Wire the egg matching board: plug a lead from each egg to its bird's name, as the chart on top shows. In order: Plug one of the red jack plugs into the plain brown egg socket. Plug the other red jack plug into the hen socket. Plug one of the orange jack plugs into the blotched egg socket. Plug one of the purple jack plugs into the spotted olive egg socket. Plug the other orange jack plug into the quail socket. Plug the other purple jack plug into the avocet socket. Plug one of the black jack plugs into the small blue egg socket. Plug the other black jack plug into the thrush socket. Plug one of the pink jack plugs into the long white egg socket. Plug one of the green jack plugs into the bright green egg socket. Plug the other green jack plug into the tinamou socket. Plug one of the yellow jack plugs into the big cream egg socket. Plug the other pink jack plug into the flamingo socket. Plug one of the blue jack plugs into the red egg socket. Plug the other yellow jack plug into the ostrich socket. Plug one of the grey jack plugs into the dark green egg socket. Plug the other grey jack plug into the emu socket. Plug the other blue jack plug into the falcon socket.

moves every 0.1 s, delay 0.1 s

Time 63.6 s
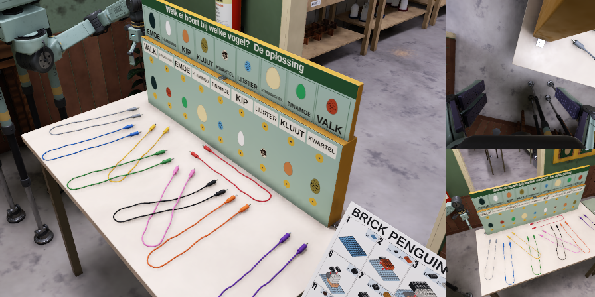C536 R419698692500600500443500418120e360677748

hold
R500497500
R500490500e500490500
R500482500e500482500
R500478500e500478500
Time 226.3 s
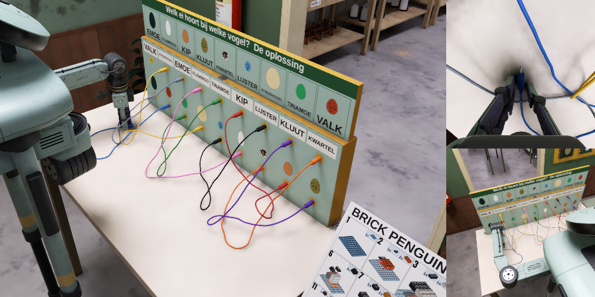C536 R409728611501600500515500401019e340670552

hold
hold
hold
R502496501
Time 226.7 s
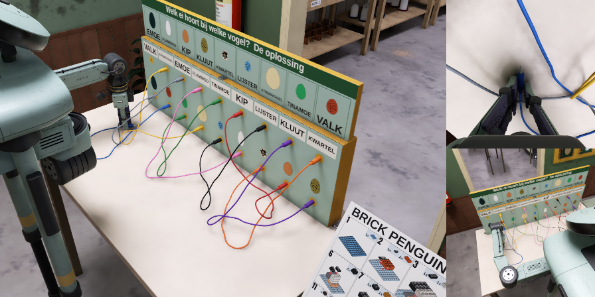C536 R409728611501600500515500401011e340670552

R505492502
R511491505e509492507
R517492508
R523494510
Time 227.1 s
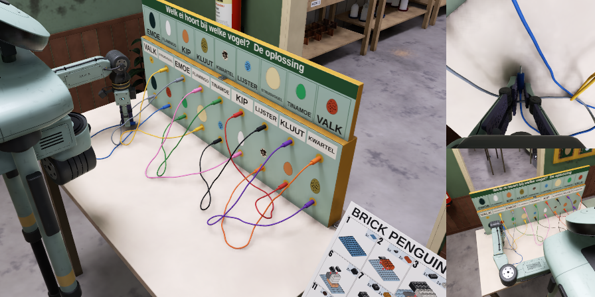C536 R411726612501600500515500401011e342669553

R525495511
R523490512
R518481512500499499500
R510469513501494499500e514483507
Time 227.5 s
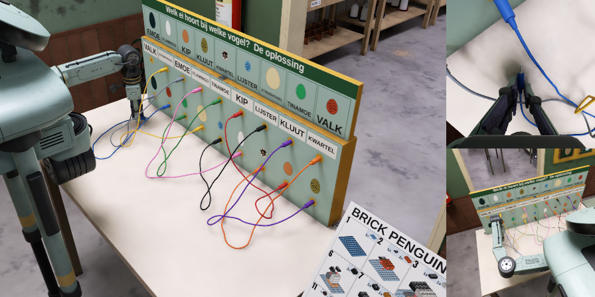C536 R422722617501600500515500401011e350668560

R502460515501489500500e512477504
R498456517500486500500e513475503
R496456518500484500500e514477503
R496457517500483500500e515478503
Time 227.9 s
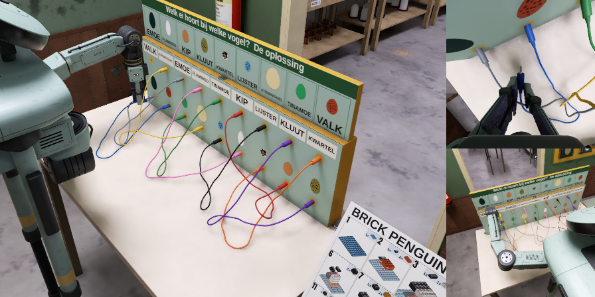C536 R423705623502600500531500405011e356659562

R495458516500482500500e516477502
R496457517500482501500e520477503
R497459518500483501500e523479504
R502465520500486500500e527482505
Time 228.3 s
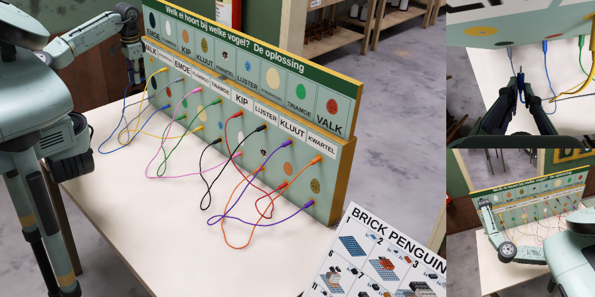C536 R421687630501600500554499416011e363650563

R506471520501490500500
R508482517501495501500
R508491512
R505498507
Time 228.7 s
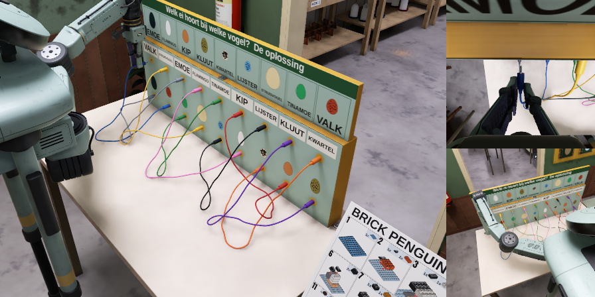C536 R424676638501600500564500423011e375644566

hold
hold
hold
R502500502500499499500
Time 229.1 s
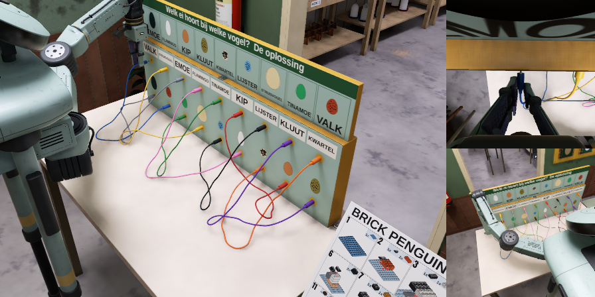C536 R424676639501600501564500423011e378644566

R505499504
R506499505
R506500505500500501500
R505500504
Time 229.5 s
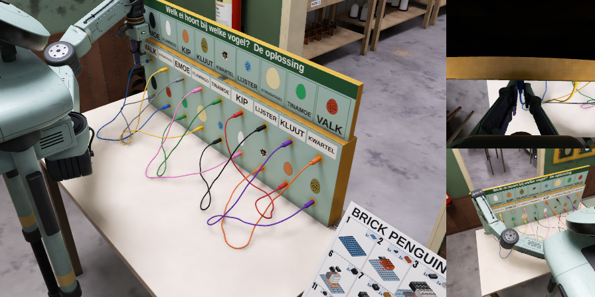C536 R426676641502600501565499424011e380644567

R504500503
R505500504501500499500
R506500505
R507500506501500499500
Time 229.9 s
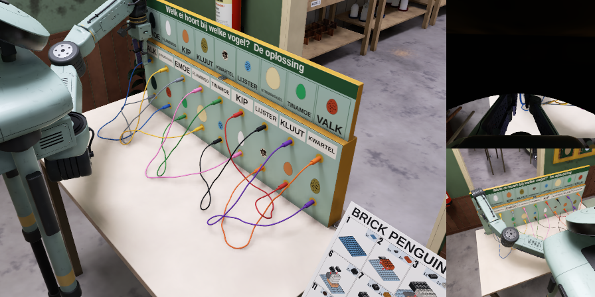C536 R428676642501600501565500424011e383644568

R508500506502500498500
R507500506
R506500505
hold
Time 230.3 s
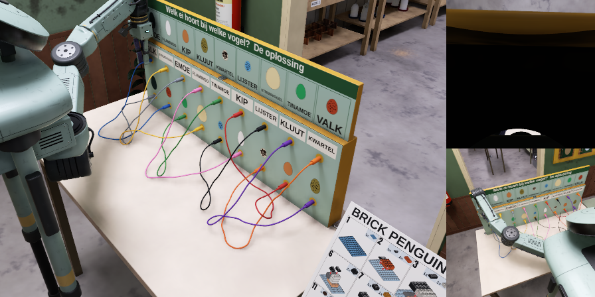C536 R429676643502600501565499424011e385645568

hold
R502500502501500499500
R499500499
R498500499500500500500
R499500499499500500515
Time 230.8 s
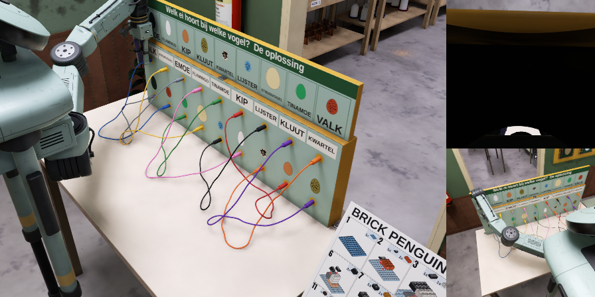C536 R429676643502600501565500424011e385645568

hold
R499500499500500500500
hold
hold
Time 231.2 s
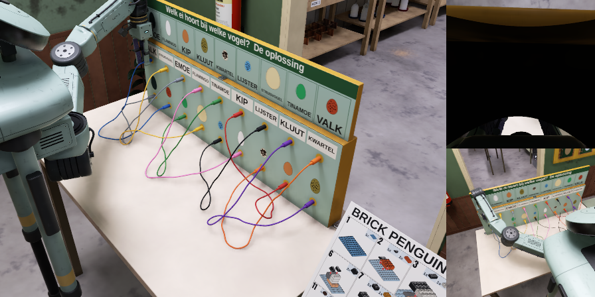C536 R428676642502600501565499424026e385645568

hold
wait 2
R499492498
R497484495e498489494
R493476485
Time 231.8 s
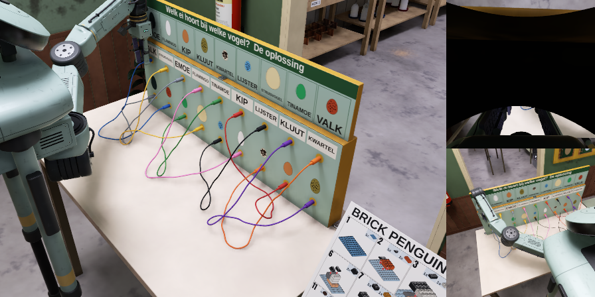C536 R428674642502600501565499424027e385644568

R487473475501500499500
R481474464
R477476456501501499500
R475478452e453501480
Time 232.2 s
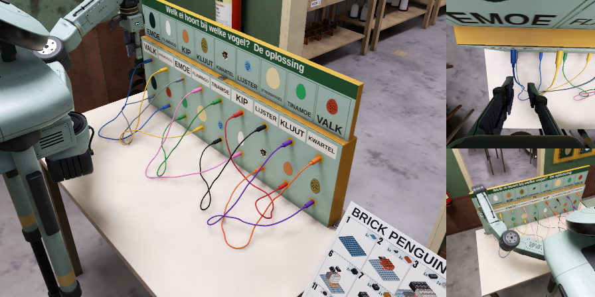C536 R423665633503600502565500424027e374638563

R475480454500501499500e459506482
R476484459
R477488463
R482492472499500499500
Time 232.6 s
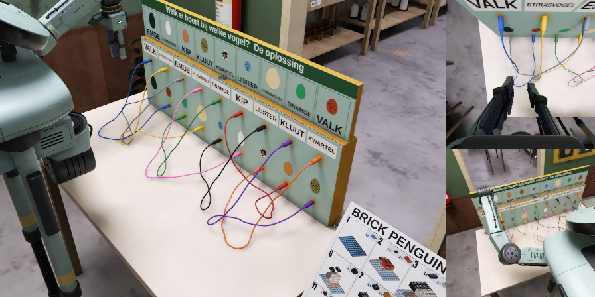C536 R412656612504600504564501423027e356639554

R486497482
R492500492e492499493
hold
hold
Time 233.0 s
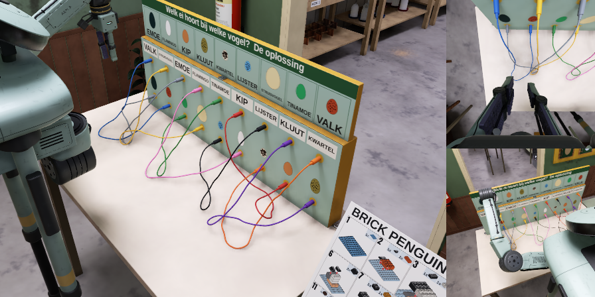C536 R407654606505600504564500423027e349639549

hold
R500500500
hold
hold
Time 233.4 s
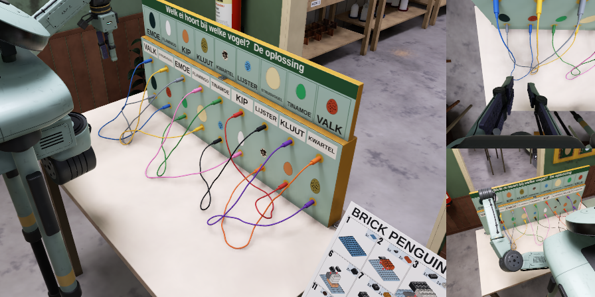C536 R407654606505600503564499423027e349639549

hold
hold
hold
hold
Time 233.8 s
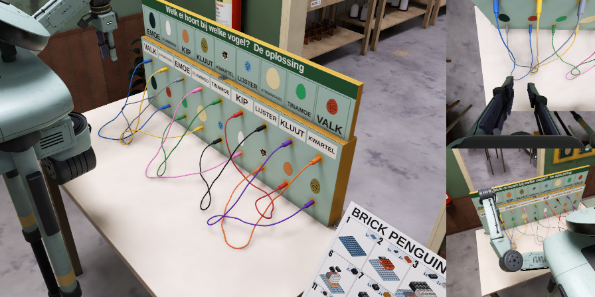C536 R407654606505600503564499423027e349639549

done
